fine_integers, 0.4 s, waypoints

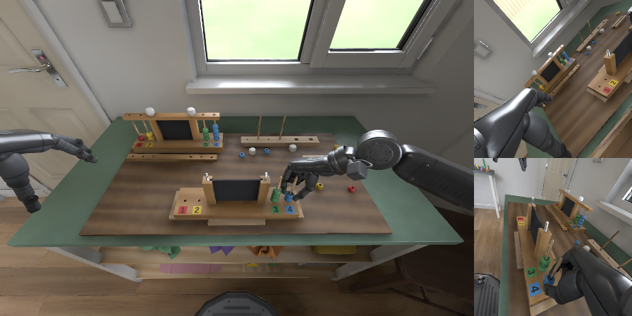R 416 -150 76, -26 25 -93, 64 77 2, 10, tips 16 29 125, 15 62 126, 7 45 64, -10 42 57, -22 42 52. L 355 333 223, 0 0 -100, -97 26 0, 96, tips 15 12 123, 21 -106 124, 4 -106 125, -13 -107 122, -28 -104 102. Base. Head 0 37. Camera 159 0 487, 69 0 -72, 0 -100 0
41584,-14968,7587,-9464,-26333,-2068,958,1601,2915,12474,1514,6239,12612,654,4507,6403,-997,4166,5742,-2179,4154,5187,35514,33302,22289,-19155,24891,26,9600,1509,1198,12309,2108,-10567,12423,399,-10621,12529,-1253,-10687,12155,-2814,-10439,10221,0,0,0,-9,6472

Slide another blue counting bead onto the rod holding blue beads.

41587,-14968,7601,-9465,-26332,-2066,1397,1558,2577,12497,1505,6491,12541,649,4507,6391,-1050,4122,5804,-2144,4157,5173,35533,33303,22281,-19158,24895,28,9600,1509,1197,12309,2108,-10567,12423,399,-10621,12529,-1253,-10687,12155,-2814,-10439,10221,9,-7,0,-14,6474
